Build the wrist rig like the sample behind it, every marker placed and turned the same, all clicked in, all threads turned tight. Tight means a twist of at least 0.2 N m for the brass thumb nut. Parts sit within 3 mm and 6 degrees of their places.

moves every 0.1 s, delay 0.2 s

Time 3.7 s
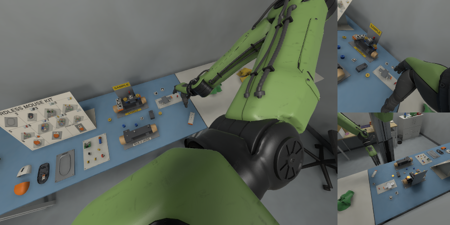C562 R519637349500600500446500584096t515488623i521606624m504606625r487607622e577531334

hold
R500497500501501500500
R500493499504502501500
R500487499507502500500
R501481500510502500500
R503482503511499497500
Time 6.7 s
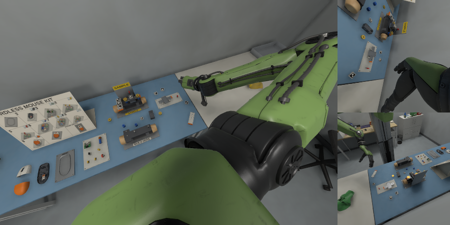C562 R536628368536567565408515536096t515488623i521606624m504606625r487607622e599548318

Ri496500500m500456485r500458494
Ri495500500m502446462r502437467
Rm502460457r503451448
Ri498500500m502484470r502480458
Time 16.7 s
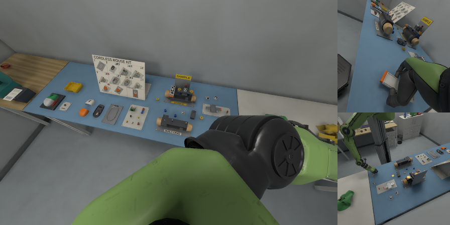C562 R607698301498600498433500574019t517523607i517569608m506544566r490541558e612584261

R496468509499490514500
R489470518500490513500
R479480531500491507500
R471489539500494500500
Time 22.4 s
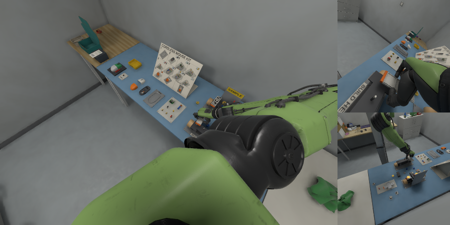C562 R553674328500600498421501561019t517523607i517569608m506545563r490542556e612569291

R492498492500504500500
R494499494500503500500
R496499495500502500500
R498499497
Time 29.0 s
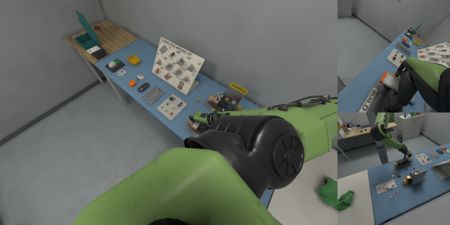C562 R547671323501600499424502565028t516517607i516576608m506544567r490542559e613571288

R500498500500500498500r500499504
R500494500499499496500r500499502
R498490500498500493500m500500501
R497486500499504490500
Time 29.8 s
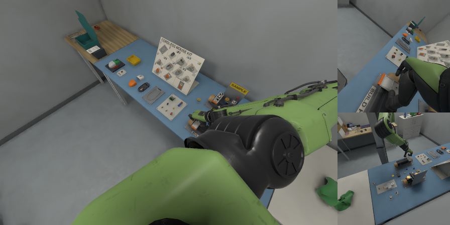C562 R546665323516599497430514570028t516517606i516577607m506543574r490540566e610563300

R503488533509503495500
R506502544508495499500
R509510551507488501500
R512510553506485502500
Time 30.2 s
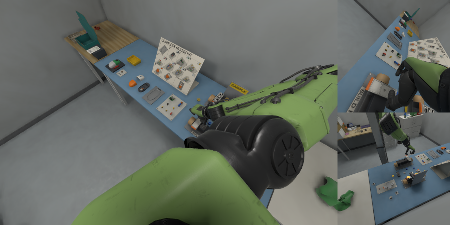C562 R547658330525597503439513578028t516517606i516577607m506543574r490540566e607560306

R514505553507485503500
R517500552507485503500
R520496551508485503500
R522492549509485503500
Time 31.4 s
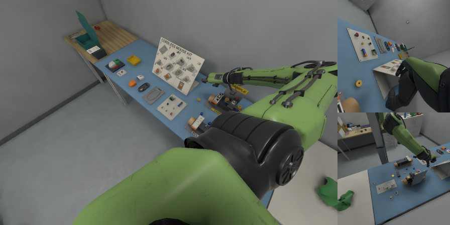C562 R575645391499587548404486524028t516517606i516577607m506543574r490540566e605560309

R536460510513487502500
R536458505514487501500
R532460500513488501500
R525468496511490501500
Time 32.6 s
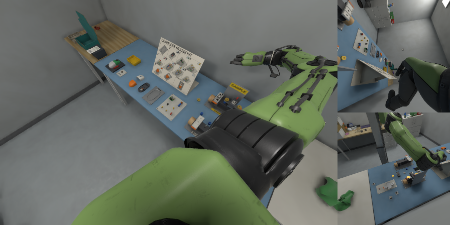C562 R601613396475565572403481483028t516517606i516577607m506543574r490540566e604560310

Rt500500501i500500502
Rt501496508i498506510
Rt502487515i498517516
Rt498477515i499523513
Rt499477508i501517506
Ri501510500
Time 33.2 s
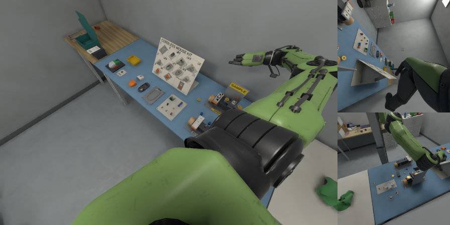C562 R601613396475565572403481483044t518508619i514591622m506543574r490540566e604560310

Rt499493499
hold
hold
R503502498498501500500t500511501i500492501
R506505495495503501500i500489501
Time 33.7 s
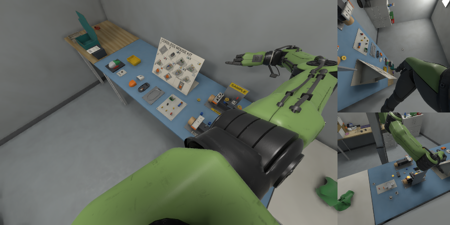C562 R601613396475565572403481483071t515488623i515605624m506543574r490540566e604560310

R509508492492505502500t500513501i500488501
R512511490490507503500t500512500i500487500
R515513488487509503500t500512500i500487500
R517515486485510503500t500512500i500488500
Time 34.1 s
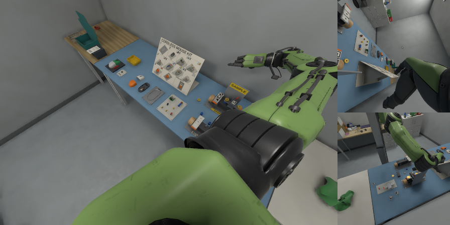C562 R605617393478571567403477492048t515503625i515590625m506543574r490540566e605561310

R517515484484511504500t500501500i500499500
R517515484485511504500t500512499i501488499m500500499r500500499
R518514484485511504500t500501500i500496500m500501500r500500501
R518513483485512503500t500503500i500496500m500500501
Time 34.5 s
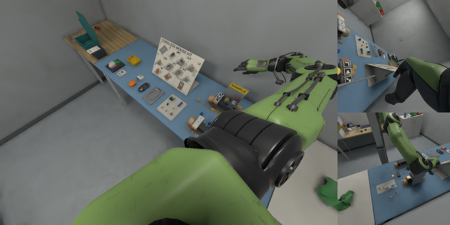C562 R612623387483583553405473512033t515513625i515579625m506543574r490540566e605563308

R517512483485512503500t500508499i500491499m501500500r500500499
R517510482486513503500t502525495i503476494m500500497r500500497
R517511481486513503500t500504500i500497500m500500499r500500499
R518509482486513503500t499492501i499511502m500500501r500500501
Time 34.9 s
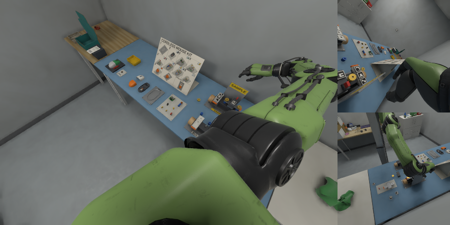C562 R619628380486591539409473532020t515521624i515569624m507544574r490540565e606564307

R518509482486513503500i498516503m500500502r500500502
R517508482487513503500
R517507482487514503500
R517506481487514503500
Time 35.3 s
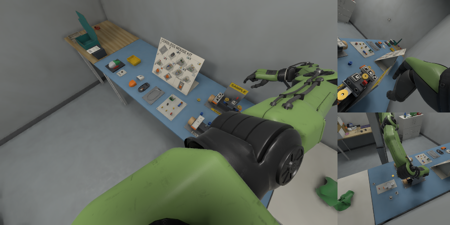C562 R626632371488597522419477553024t515520624i515574625m506544574r490540566e607565304

R517505481488514503500
R518505481488514503500
R518504481488515503500
R517503481488515503500
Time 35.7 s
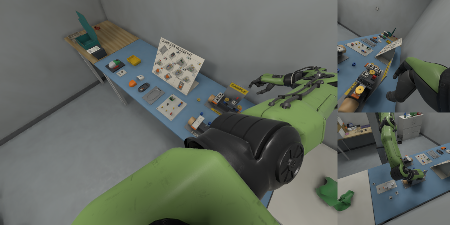C562 R633635363486599507432485572026t515518624i515575625m506544574r490540566e608566302

R517502481488515502500
R517502481489515502500
R518501482490516502500
R518500481490516502500
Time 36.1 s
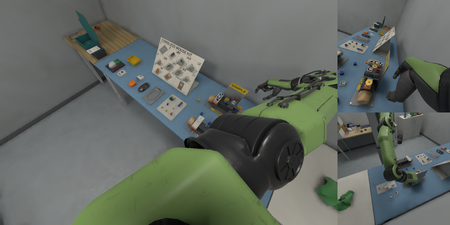C562 R642636353482598492453498588026t515518624i515575625m506544574r490540566e609566299

R518499481490516502500
R517499481490516502500
R517498482490516501500
R517497482490517501500
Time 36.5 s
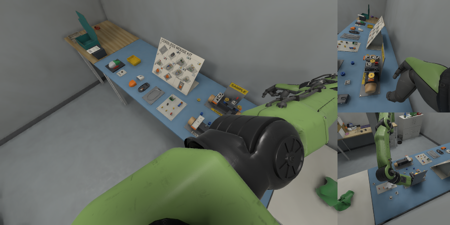C562 R648636346477596485472509596026t515518624i515575625m506544574r490540566e610567297

R518497482491517501500
R517501483492517500500
R515516485494517498500
R512531488496516496500
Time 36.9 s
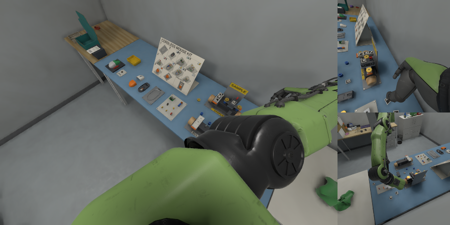C562 R656636338470593478499523597026t515518624i515575625m506544574r490540566e612566294

R507543493499514494500
R503548497501511491500
R500548499501510490500
R498543500501510490500
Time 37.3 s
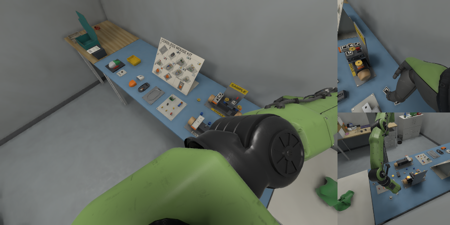C562 R659649334472594481519525595026t515518624i515575625m506544574r490540566e613567290

R499533500502509491500
R500524500502507492500
R499516500501505493500
R499511500501504495500
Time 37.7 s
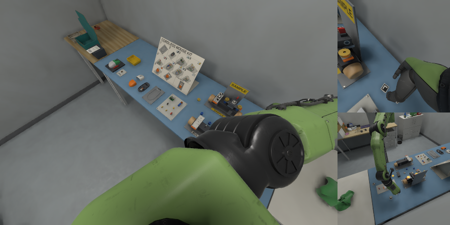C562 R659665334482597486534520592026t515518624i515575625m506544574r490540566e614569287

R499505500
R499502500500501499500
R500500500500500499500
hold
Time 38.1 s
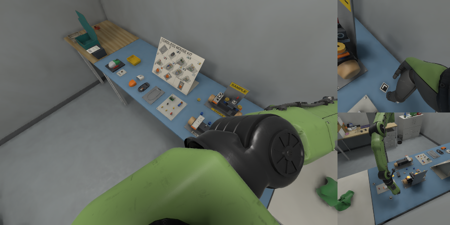C562 R659669334487598487539517590026t515518624i515575625m506544574r490540566e614570285

hold
R499504499e500504499
R499511499e500511500
R500515500e500516500
R501513501e500514501
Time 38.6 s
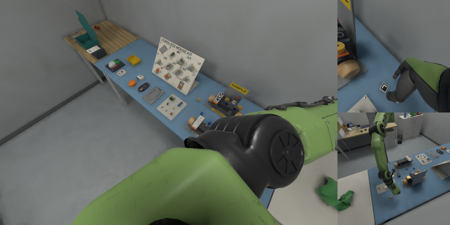C562 R659669334488598487539517590026t515518624i515575625m506544574r490540566e614570285

hold
hold
hold
hold
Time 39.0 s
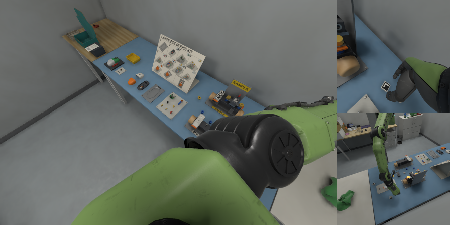C562 R659669334487598487539517590026t515518624i515575625m506544574r490540566e614570285

hold
hold
hold
hold
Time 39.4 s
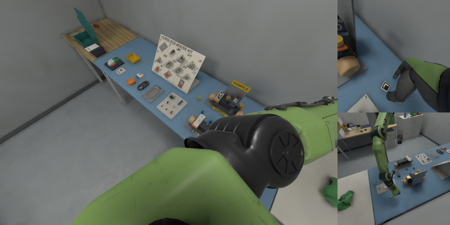C562 R659669334488598487539517590026t515518624i515575625m506544574r490540566e614570286

R500504500502501498500
R500510501504501497500
R500518501506502494500
R499523502506503493500
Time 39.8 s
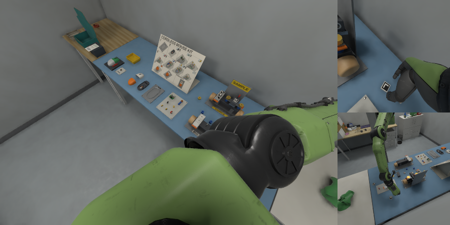C562 R659671335490599490540514590026t515518624i515575625m506544574r490540566e614572284

R498523501506503493500
R498520501505503494500
R498516500504503496500
R499512500503502497500
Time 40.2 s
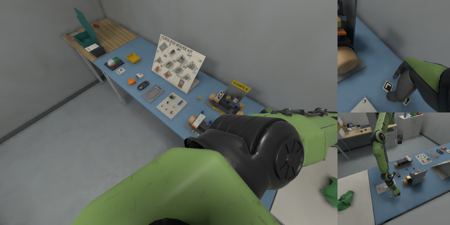C562 R659679335498600497544504590026t515518624i515575625m506544574r490540566e613578281

R499509500502502498500
R499507500
R499504500501501499500
hold
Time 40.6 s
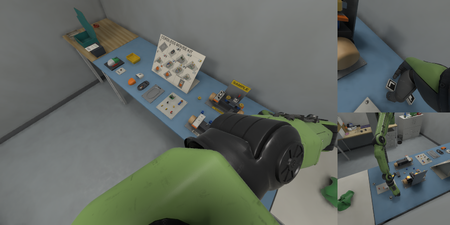C562 R659684336501600501547499588026t515518624i515575625m506544574r490540566e610585279

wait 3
Rt501509500i500492500
Rt500512500i500488500
Rt500512500i500488500
Rt500501500i500498500
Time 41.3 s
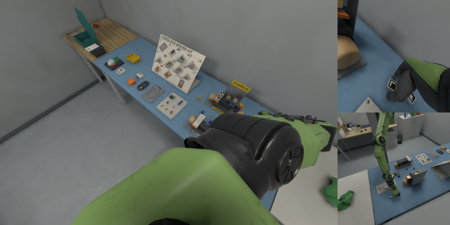C562 R659685336502600501548498588024t515520624i515574625m506544574r490540566e610586279

Rt501507498i501492498m500500499r500500498
Rt502515496i503485495m500500497r500500497
Rt502519494i503481493r500500497
Rm500500497r500500497
Rt502521494i502481494m500500497r500500497
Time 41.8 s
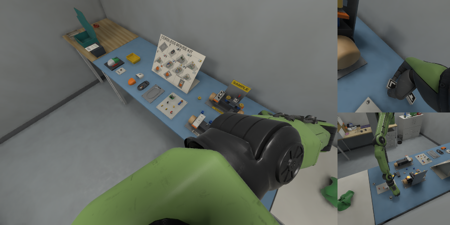C562 R659685336502600501548498588012t515527624i515565625m506544573r490540564e610586279

Ri503482494m500500497r500500497
R500496500499499501500t502520494m500500497r500500497
R501490500498498502500
R502480501496497503500m500500497r500501497
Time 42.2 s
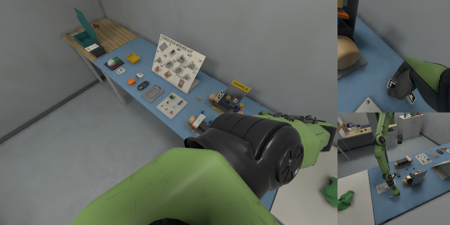C562 R659685336502600501548498588012t515528624i515565625m507544569r490540561e610586279

R502472501494496505500
R501467502492494508500i502481494m500500497
R500466501492493510500r500501499
R500469501493492510500
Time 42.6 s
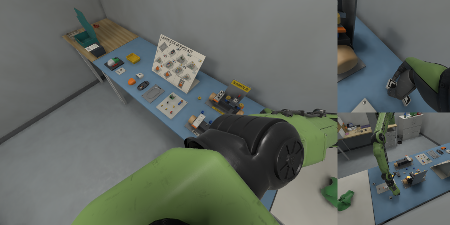C562 R659678336497600496544505590012t515528624i516565625m507544566r490541557e613577281

R500475500496493508500m500501499r500502499
R500481500498494506500
R500485499499495504500
R499490499500496503500
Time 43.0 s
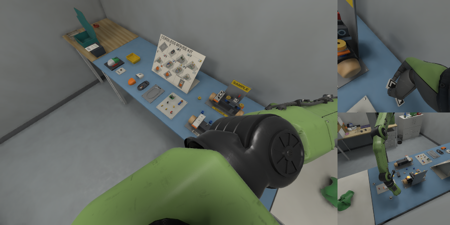C562 R659665336486598486533518593012t515528624i515565625m507544564r490542556e614569287

hold
R500499500
hold
hold
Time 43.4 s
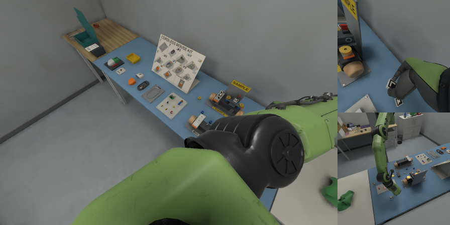C562 R659661336482597484527521594012t515528624i515565625m507545563r490543556e614569288

R499498500
R499492500e500491500
R499484500e500483500
R500476499e500478501
R499471499e500475502
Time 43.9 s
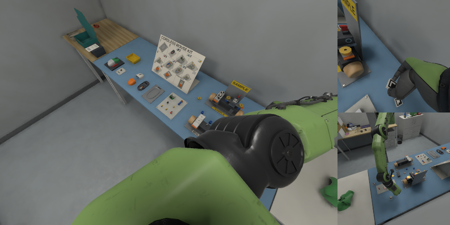C562 R659661336482597484527520594012t515528624i515565625m507545563r490543556e613568288

R499470499e500474502
R499473500e500475501
R499475499e500476501
R498476499e500476500
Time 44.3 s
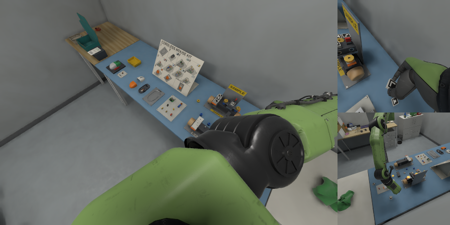C562 R659660336481597484526521594012t515528624i515565625m507545563r490543556e613568288

R498480499e500477499
R498487499e500484498
Re500493499
hold
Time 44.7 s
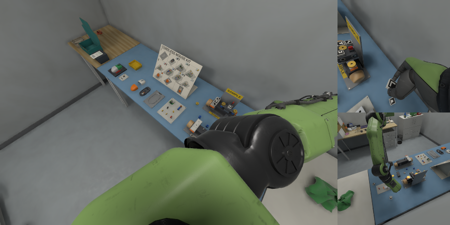C562 R659660336481597484527521594012t515528624i515565625m507545563r490543556e613568288

hold
hold
hold
B498500498
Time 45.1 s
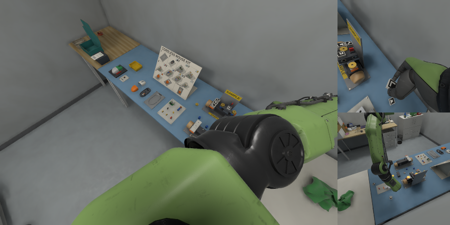C562 R659661336482597484527520594012t515528624i515565625m507545563r490543556e613569288

B490500490
B477500477
R503500496 B464501463
B454502452
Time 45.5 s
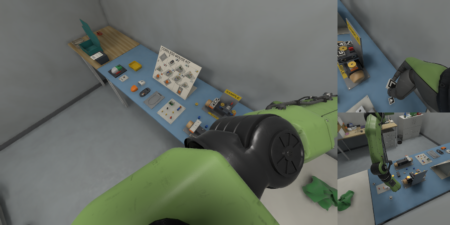C562 R659661335482597484527521594012t515528624i515565625m507545563r490543556e616569284

B445503443
R501499496 B438504438
B434504434
B433504433
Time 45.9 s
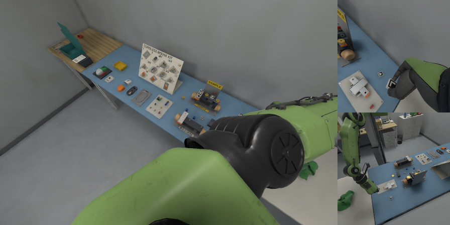C562 R659661335482597484527520594012t515528624i515565625m507545563r490543556e613569287

B435504435
B438504438
B445503445
B454502454
